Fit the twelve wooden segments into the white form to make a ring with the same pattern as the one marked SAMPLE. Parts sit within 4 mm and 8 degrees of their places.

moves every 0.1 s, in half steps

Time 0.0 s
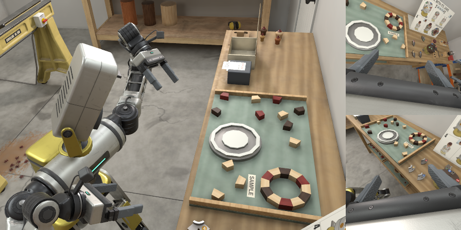C539 R459669374569553550567481428110e406697306 L485649471557562446457466416110e452673544

hold
R500496500 L500496500
R500484500e500484500 L500484500e500484500
R500468500e500468500 L500468500e500468500
R500454500e502454500 L500454500e498454500
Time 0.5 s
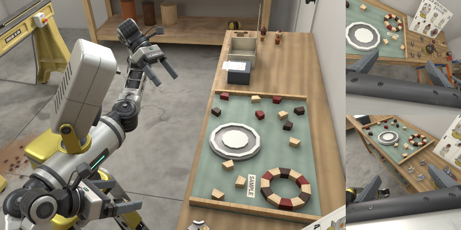C539 R459664374569553550567481428110e406694306 L485644472557562446457466416110e452669544

R500448500e506448500 L500448500e494448498
R500458500e502458500 L500458500e498458500
R500460500e500460500 L500458500e500460500
R500462500e500462500 L500462500e502462500
R500464500e500464500 L500464500e500464500
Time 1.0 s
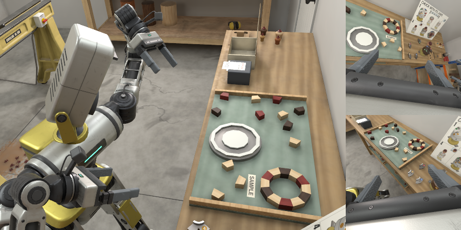C539 R459652374569553550567481428110e407682306 L485632472557562446457466416110e451657544

R500464500e500464500 L500464500e500464500
R500464500e498464500 L500464500e500464500
R500466500e498466500 L500466500e502466500
R500474500e494472500 L500474500e506472502
R500486500e494484500 L500486500e506484502
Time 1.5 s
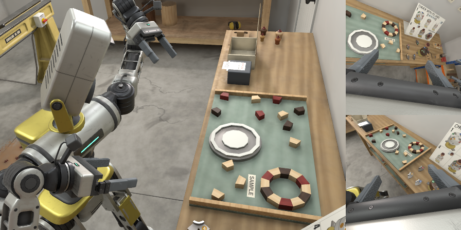C539 R459644374569553550567481428110e406673306 L485624472557562446457466416110e452648544

hold
hold
hold
hold
hold
B500500496
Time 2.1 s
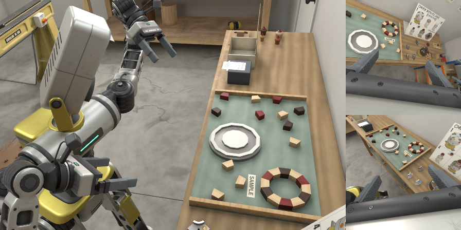C539 R459644374569553550567481428110e406672306 L485624472557562446457466416110e452648544

B500500488
B500500479
L500500498 B500500470
B500500461
B500500453
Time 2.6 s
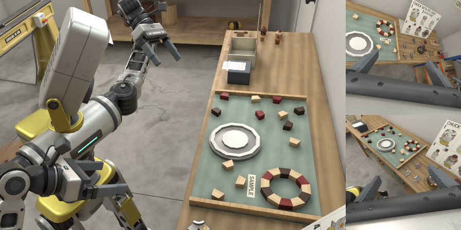C539 R453644370573553544560481423110e395672306 L488624464552562441450466420110e462648539

B500500445
L500500498 B500500439
R498500498 B500500433
B500500427
B500500423
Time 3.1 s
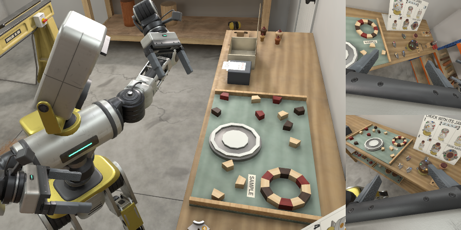C539 R438644359581553526541481411110e366672312 L494624443537562431433466434110e486648523

B500500420
B500500418
B500500417
B500500417
B500500418
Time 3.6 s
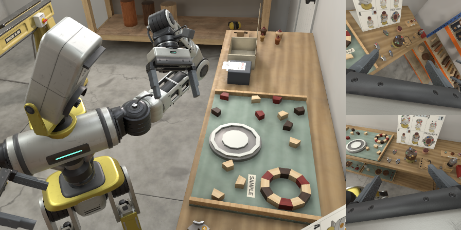C539 R417644353585553503515481403110e332672328 L494624418517562423418466454110e510648494

B500500419
B500500423
B500500427
B500500432
B500500437
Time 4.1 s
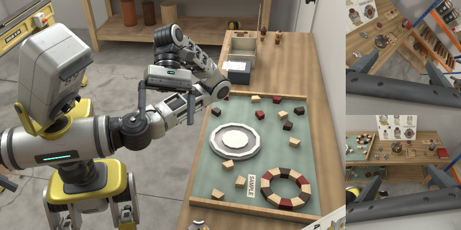C539 R393644352582553476484481403110e307672352 L486624391493562422408466482110e523648462

B500500444
R502500500 B500500452
B500500460
L502500500 B500500469
B500500478
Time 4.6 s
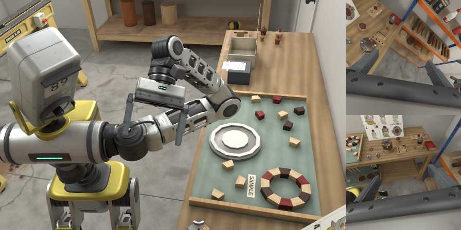C539 R381644355577553464469481407110e295672369 L479624378480562424406466497110e527648441

B500500487
R502500500 L502500502 B499500495
B491500499
B479500500
L500498506 B466500500
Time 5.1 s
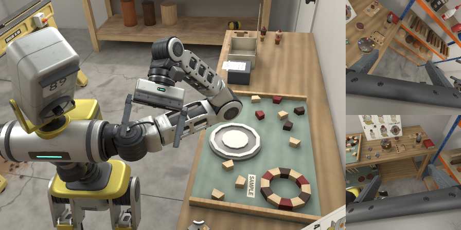C539 R379644357576553461466481408110e294672375 L477624378478562425406466500110e528648442

B455500500
B446500500
B439500500
B435500500
B435500500
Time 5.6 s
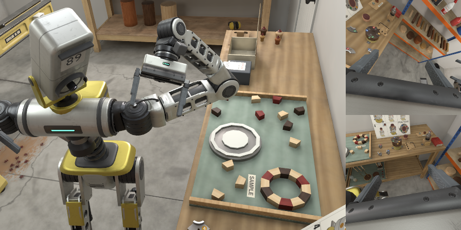C539 R381644388576553461466481408110e296672404 L480624409478562425406466500110e530648471

B438500500
B443500500
B450500500
B460500500
B472500500
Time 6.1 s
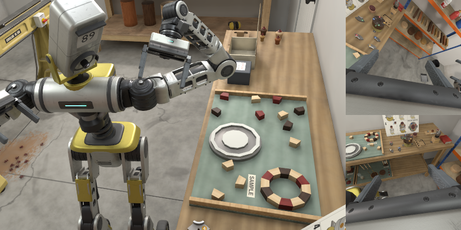C539 R383643417576553461466481408110e299672433 L482624438478562424406466500110e532648499

B485500500
B496500502
B501500510
B501500520
B500500531
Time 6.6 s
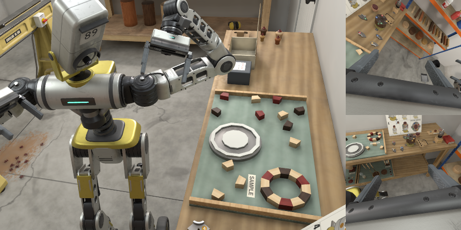C539 R386644419577553463469481407110e301672434 L484624443480562424406466497110e532648507

B500500541
B500500551
R502500498 L500500500 B499500559
B499500566
B500500572
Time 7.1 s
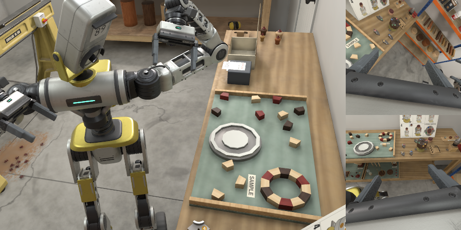C539 R401644417582553479487481403110e315672414 L492624459495562422408466479110e527648530

B500500577
B500500580
L500500502 B500500581
B500500581
B500500580
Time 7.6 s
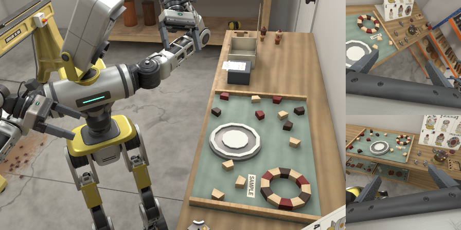C539 R424644418585553504516481403110e342672390 L499624485518562423418466454110e512648564

B500500577
B500500573
B500500567
B500500560
B500500552
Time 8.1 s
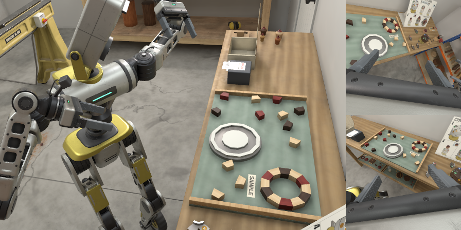C539 R444644425581553526541481411110e372672377 L499624509537562431433466434110e491648588

B500500543
B500500533
L502500498 B500500522
R498500500 B500500511
R498500498 L500500498
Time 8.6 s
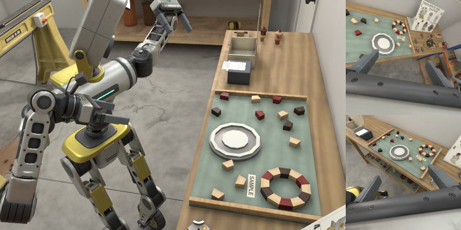C539 R451643429578553534550481416110e385672373 L497624519545562435441466427110e480648597

hold
hold
hold
L502502500500500500460
L508510504502498500460
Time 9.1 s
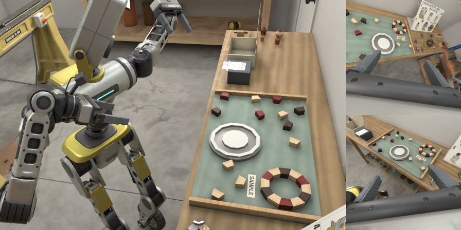C539 R451643429578553534550481416110e385672373 L497624519545562435441466427086e480648596

L520522507504496500460
L539542517506492500465
L555560522508488502500e498552506
Re500500500 L567574528510486502500e466554513
L573580532512482502500
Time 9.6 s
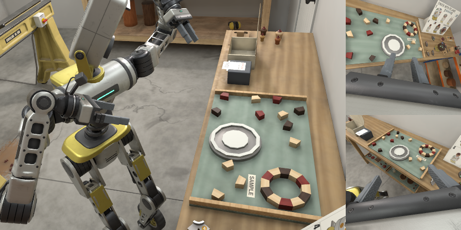C539 R451643429578553534550481416110e385672373 L510638524550566444448471420036e480658597

L577582534512482502500
L577584534514482504500
L577584534514480504500
L577584534512480504500
L577584534512480504500
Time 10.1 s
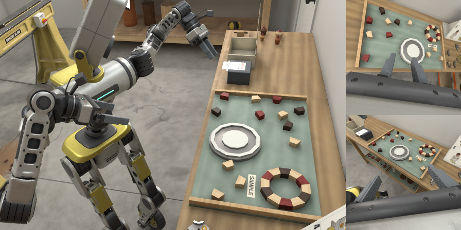C539 R451644429578553534550481416110e385672373 L530661532555574460463479409036e467664600

L577584534512480504500e492494500
L577584534514480504500e508490498
L577584534512480506500
L579582533512480506500
L579582533512480506500
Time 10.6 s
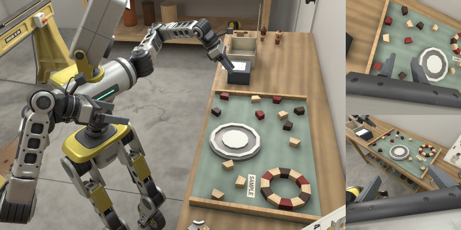C539 R451643429578553534550481416110e385672373 L551683541556580479481488403036e469661600

L577586532512480506500
L573588530510478508500
L569592528510478508500e560492484
L565594524510480508500e561496480
L555594516510482506500e559496478
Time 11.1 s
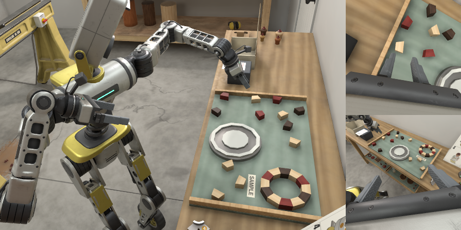C539 R451643429578553534550481416110e385672373 L569707547552585496499496400036e483658596

L544586513508484506500e557496474
L530564507506488504500e541498481
L516540503504492502500e526500487
L506518502
L502506502500498500500
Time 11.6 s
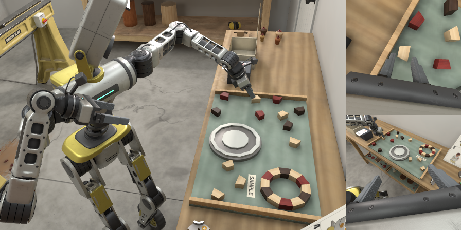C539 R451644429578553534550481416110e385672373 L574719548550586504507500400036e492658592

hold
L500500500
hold
L508500498
L514502498
L518508499
L514514502
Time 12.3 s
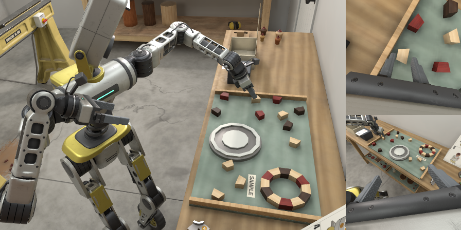C539 R451644429578553534550481416110e385672373 L577720548550586504507500400036e494658591

L512518500500502500500
L508518500
L506518502
L506516500
L504510500
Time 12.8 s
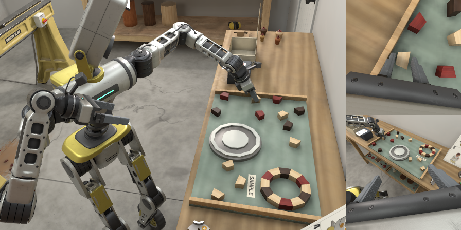C539 R451643429578553534550481416110e385672373 L579725548550586503506500400036e497658589

L500504500500500500483
L498498500
hold
hold
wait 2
L502498500500500500490
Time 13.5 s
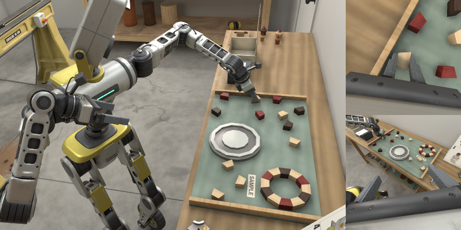C539 R451644429578553534550481416110e385672373 L579725548550587503506500400027e497658589

hold
L500500500
hold
L500494500
L500480500
L498458498
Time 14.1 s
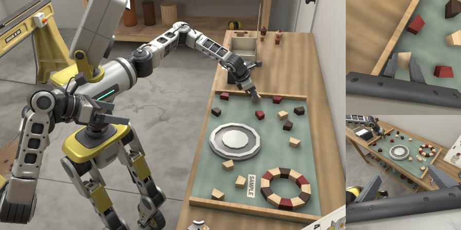C539 R451644429578553534550481416110e385672373 L579722548550586503506500400027e496658589

L496438492500502500500
L489432480500506502500
L481440467500512502500
L472454451500518500500
L466470435500524500500e500504502
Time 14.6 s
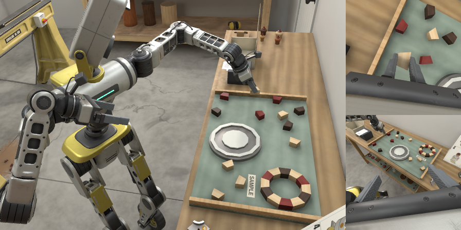C539 R451644429578553534550481416110e385672373 L575708541550587499498500400027e494657590

L457484419500528500500e508506498
L449494404500530500500e518504489
L443498396500528500500e527500483
L440500392500528500500e535500475
L440500390498528500500
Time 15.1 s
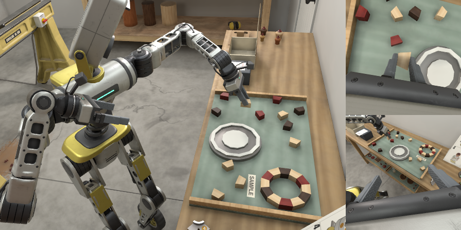C539 R451644429578553534550481416110e385672373 L560706513548587485470501405027e500658587

L440500390498528502500
L440500390500528502500
L438502390500528500500
L438502390500528500500
L440504392500528500500
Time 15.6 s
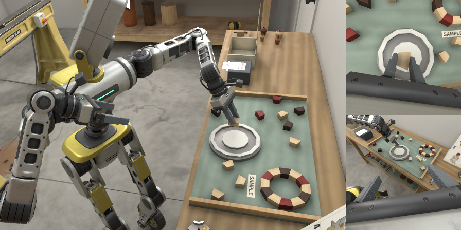C539 R451643429578553534550481416110e385672373 L544706484542587474446500416027e514658573

Re500502500 L447512404500528500500e548500428
L455524421498524500500e536498441
L470530447498518500500
L483532471500514500500
L494524488
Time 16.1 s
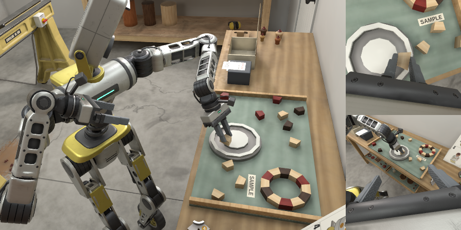C539 R451644429578553534550481416110e385672373 L535712469537587467432500426027e523659559

hold
hold
hold
L498508502500502500500
L496516502
L496524502498502502500
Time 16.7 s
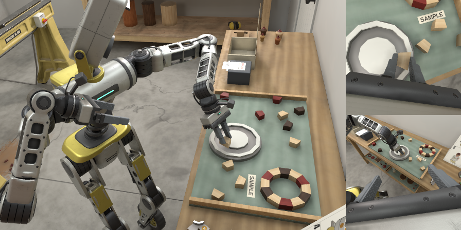C539 R451643429578553534550481416110e385672373 L535715469537587466432500427027e523660559

L498526500
L500526500500500500500
L500522500
L500518500
L500514500
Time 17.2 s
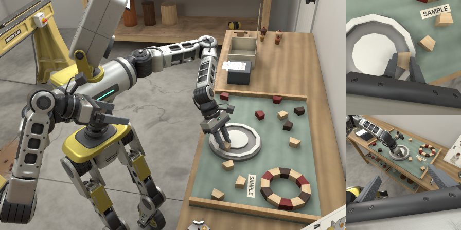C539 R451644429578553534550481416110e385672373 L534721469536587465431500427027e523662559

L500508500
hold
hold
L500500500500500500513
hold
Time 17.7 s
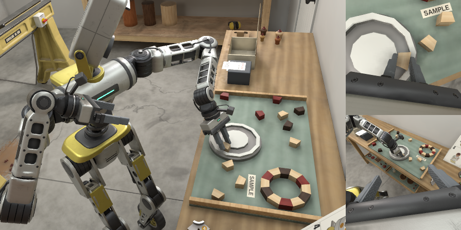C539 R451644429578553534550481416110e385672373 L535722469536587465431500427039e523662558

hold
hold
L498494502
L496482504
L492468500
L490458494
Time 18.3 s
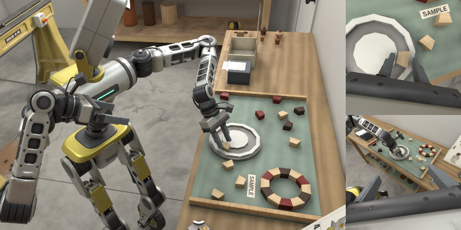C539 R451643429578553534550481416110e385672373 L534718469536587465431500427040e523661559

L483458479500498500495
L481466457
L476478435498496498500
L475488419e529494405
L473494409498496496500
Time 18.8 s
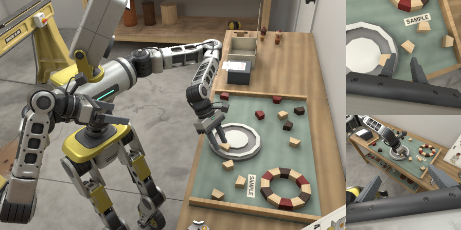C539 R451643429578553534550481416110e385672373 L528711456538586465433499426035e528660544

L473496403498494496500
L471500403498494498500
L473502403498496498500
L477508407498496498500
L481514415496496498500
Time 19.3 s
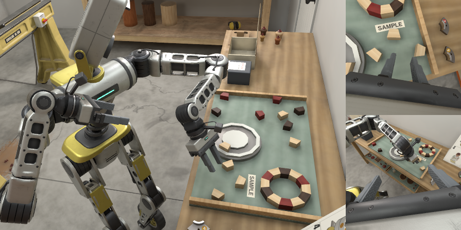C539 R451644429578553534550481416110e385672373 L521711431541585466437500423035e529662515

L488524428496496496500
L496534444498496496500e482510441
L503538460498496498500e487514462
L507532476
L506524490
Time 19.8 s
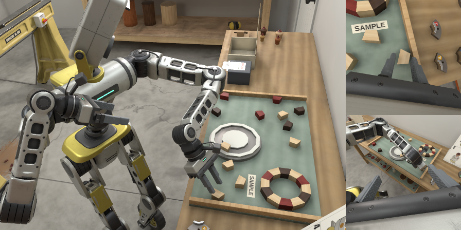C539 R451644429578553534550481416110e385672373 L520719417544583466440500420035e525666501

hold
L500502500500500500500
hold
hold
L498506500
L498512500
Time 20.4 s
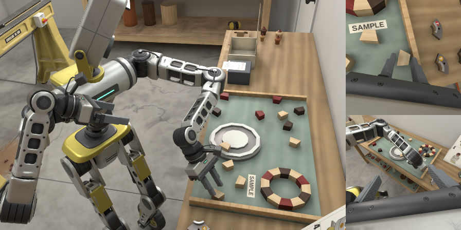C539 R451643429578553534550481416110e385672373 L521720417544583466440500420035e525667501

L500518498
L504518496500502500500
hold
L500504500500500500485
L500500500
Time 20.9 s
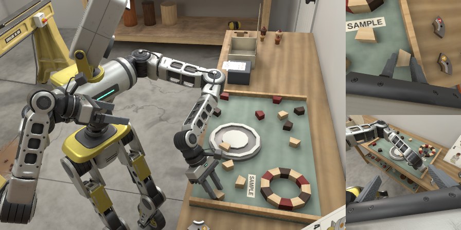C539 R451644429578553534550481416110e385672373 L521724416544583466439500421032e525668501

L500498500
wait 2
L500500500500500500490
hold
L500498500
L500486500
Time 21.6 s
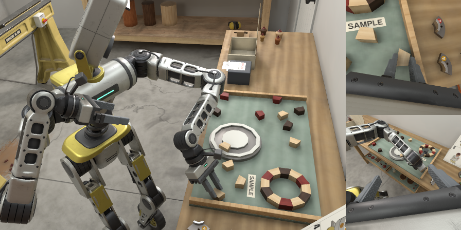C539 R451644429578553534550481416110e385672373 L521724416544583466439500421027e525668500

L500470500
L504452504500504500500
L508438512500508500500
L515440524500514500500
L521450535500524500500
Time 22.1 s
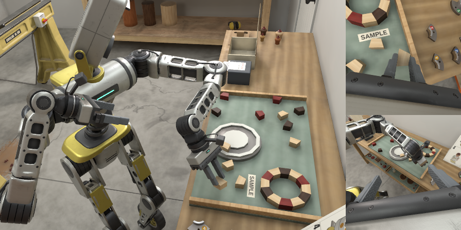C539 R451644429578553534550481416110e385672373 L523710420541583463433500426027e527662505

L532464547500534500500
L540476559500542500500e517482607
L551488576500546500500
L559496590500546500500
L563498596500546500500
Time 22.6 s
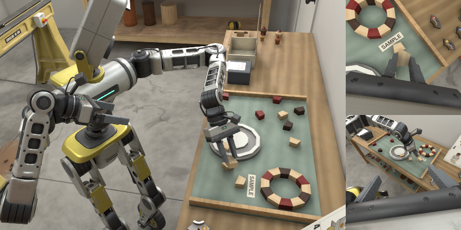C539 R451643429578553534550481416110e385672373 L534705436526583450412500453027e530659535

L565500600500546500500
L567500602500546500500
L567502602500548500500
L567504600502548498500
L563508596502546498500
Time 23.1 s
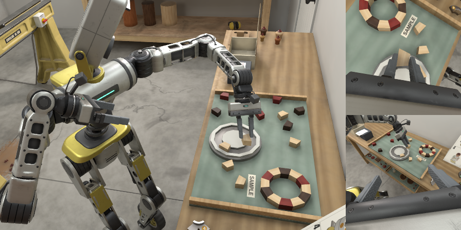C539 R451643429578553534550481416110e385672373 L554706466501583444400500497027e522660560

L553516580500542500500
L540524563500538500500e498500504
L525528537500528498500
L513526518500518498500
L502520506
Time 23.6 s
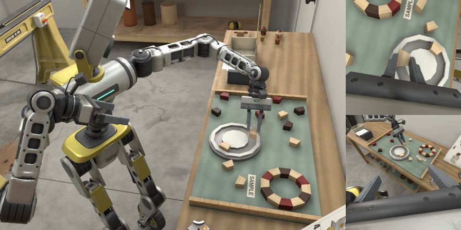C539 R451644429578553534550481416110e385672373 L561712477487583445403500523027e521661562

hold
hold
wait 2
L500506502
L500514502
L500522502
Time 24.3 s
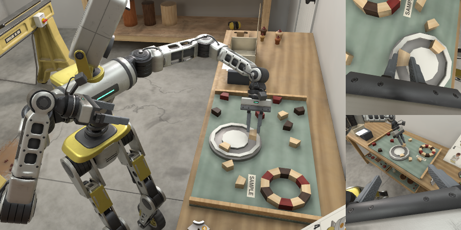C539 R451643429578553534550481416110e385672373 L561714478487583445403500523027e521661562

L500526500
L500526500
L500522500
L500518500
L500514500
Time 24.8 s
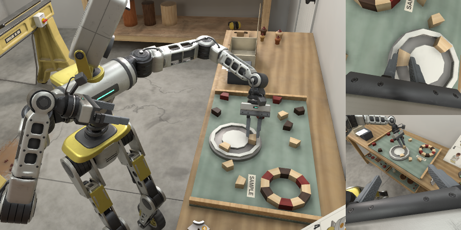C539 R451643429578553534550481416110e385672373 L561720478487583445403500523027e521663561

L500508500
hold
hold
L500504500500500500513
hold
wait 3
